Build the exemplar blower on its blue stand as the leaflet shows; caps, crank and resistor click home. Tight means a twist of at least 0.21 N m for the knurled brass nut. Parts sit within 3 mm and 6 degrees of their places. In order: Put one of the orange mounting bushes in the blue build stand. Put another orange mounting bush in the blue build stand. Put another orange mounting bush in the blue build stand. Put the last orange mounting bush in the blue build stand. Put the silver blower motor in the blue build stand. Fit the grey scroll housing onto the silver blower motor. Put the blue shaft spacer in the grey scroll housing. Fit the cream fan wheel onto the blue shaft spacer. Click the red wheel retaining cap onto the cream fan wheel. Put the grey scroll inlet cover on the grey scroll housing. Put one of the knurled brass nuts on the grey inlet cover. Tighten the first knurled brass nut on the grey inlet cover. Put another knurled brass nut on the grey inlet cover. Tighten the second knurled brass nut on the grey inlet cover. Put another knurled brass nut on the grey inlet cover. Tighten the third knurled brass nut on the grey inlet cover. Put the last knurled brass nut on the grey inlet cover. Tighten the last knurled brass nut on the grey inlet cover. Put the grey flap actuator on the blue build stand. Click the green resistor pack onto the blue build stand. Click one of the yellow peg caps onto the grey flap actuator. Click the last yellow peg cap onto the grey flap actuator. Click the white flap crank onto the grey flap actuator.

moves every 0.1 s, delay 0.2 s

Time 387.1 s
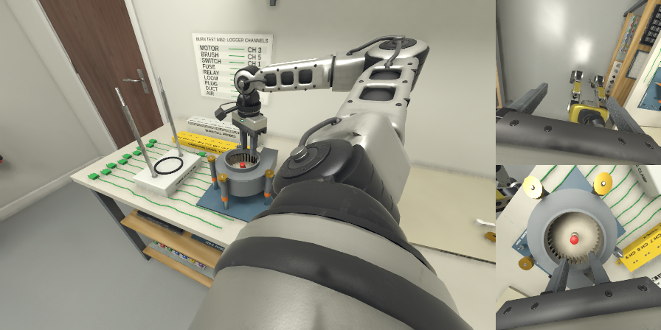C538 R501580373500600500438500579037e564514339 L425514217500600500540500592110e434479148 E434538

R554499508500486500500
R550498507500487499500e518498478
R540499506500489499500
R529499505500492500500
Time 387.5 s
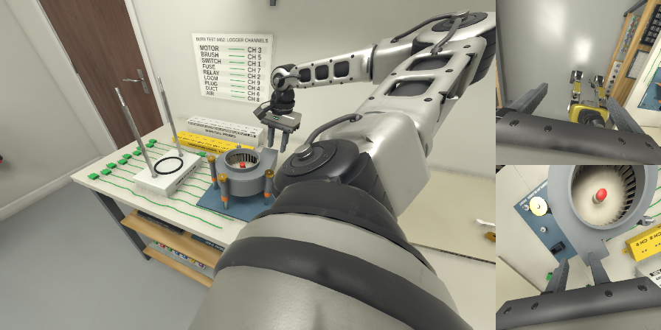C538 R527580377499600500422499562037e574507326 L425514217500600500540500592110e434479148 E434538

R515500502
R505500500500498499500
R500500500
hold
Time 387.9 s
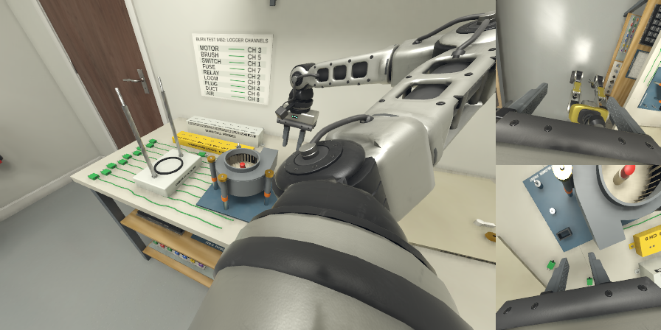C538 R537580378499600500416499554037e578507321 L425514217500600500540500592110e433479148 E434538

B499500500
B496500500
B490500500
B482500500
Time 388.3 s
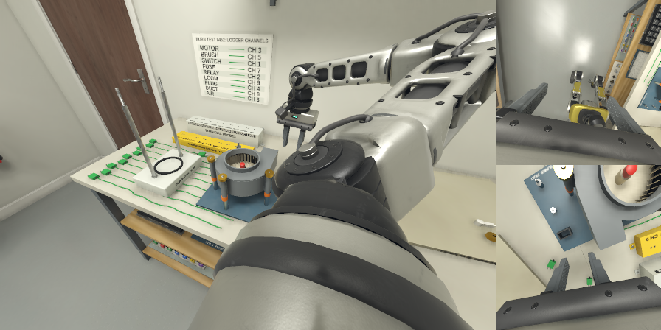C538 R537579378500600500416500554037e578507321 L425514217500600500540500592110e434479148 E434538

B474500500
B467500500
B461500499
B454500499
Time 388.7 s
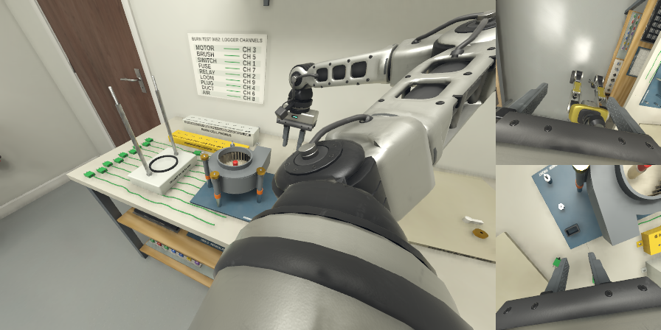C538 R538579378500600500416500554037e578507321 L425514217500600500540500592110e434479148 E434538

B448500500
B443500500
B439500500
B435500499
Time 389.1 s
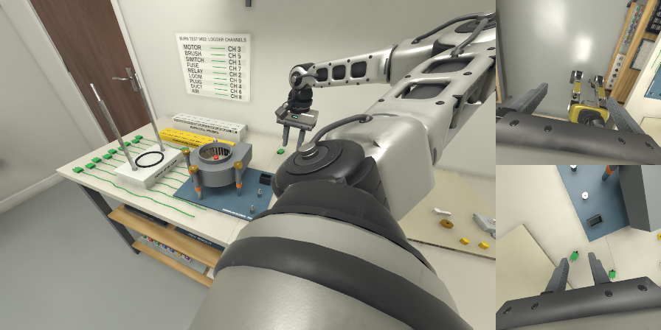C538 R537579378500600500416500554037e575507322 L425514217500600500540500592110e431479150 E434538

B432500499
B430500499
B428500500
B427500500
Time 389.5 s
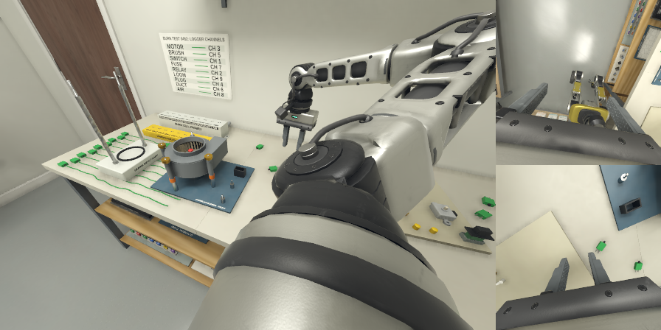C538 R537579378500600500416500554037e575507323 L425514217500600500540500592110e430479150 E434538

B426500499
B427500499
B429500500
B431500500
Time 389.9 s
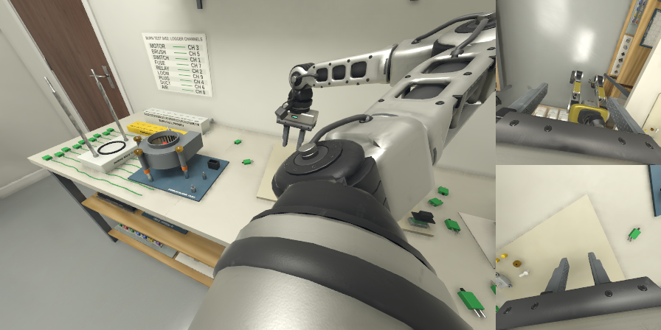C538 R537579378500600500416500554037e578507321 L425514217500600500540500592110e434479148 E434538

B434500499
B437500499
B442500500
B447500500
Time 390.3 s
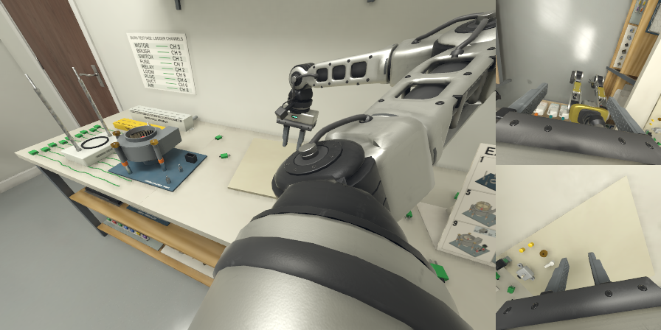C538 R537579378500600500416500554037e578507321 L425514217500600500540500592110e433479148 E434538

B453500500
B459500499
B465500499
B472500500
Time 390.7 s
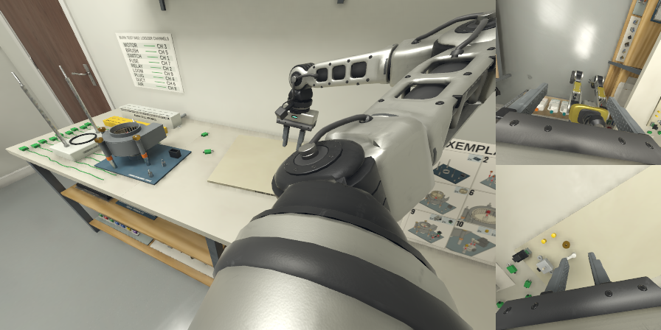C538 R537579378500600500416500554037e576507322 L425514217500600500540500592110e431479149 E434538

B479500500
B487500500
hold
hold
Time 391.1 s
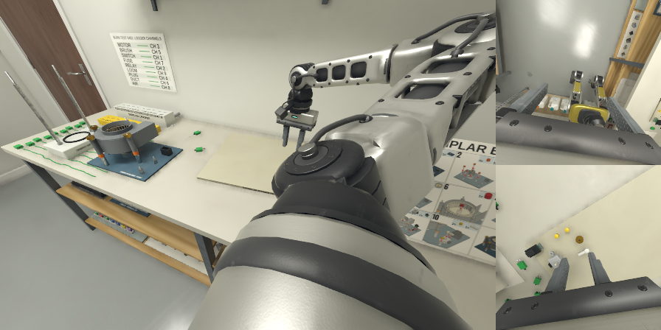C538 R537579378500600500416500554037e577507322 L425514217500600500540500592110e433479149 E434538

hold
hold
hold
hold
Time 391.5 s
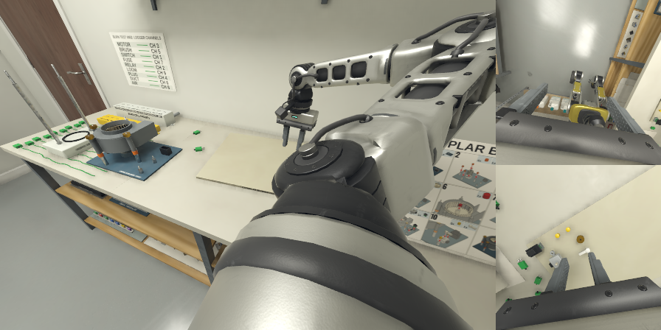C538 R537579378500600500416500554037e578507321 L425514217500600500540500592110e434479148 E434538

hold
R499520501500500500506
R499539502
R498549502
R498547502500501500500
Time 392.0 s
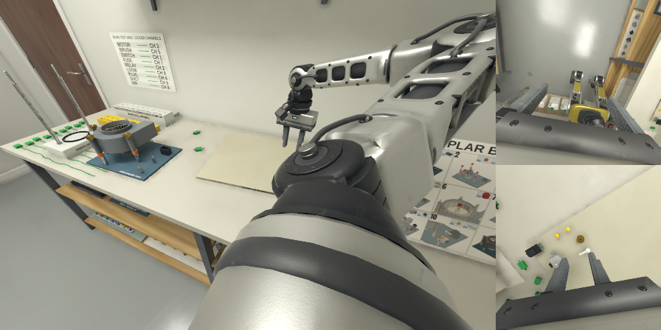C538 R537582379500600500416500554042e578508322 L425514217500600500540500592110e434479149 E434538

R499543502
R499537502
R499528501
R500519500
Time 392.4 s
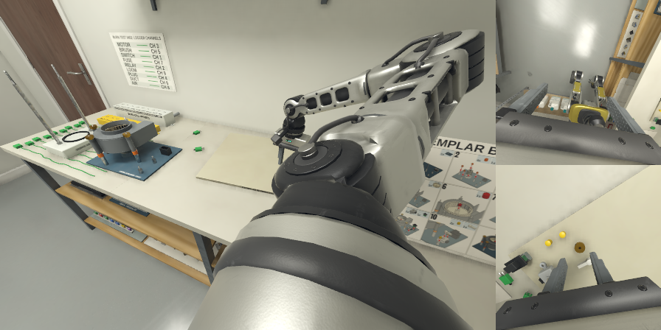C538 R537602379500600500416500554043e574513329 L425514217500600500540500592110e434479148 E434538

R500510500e500506502
hold
hold
hold
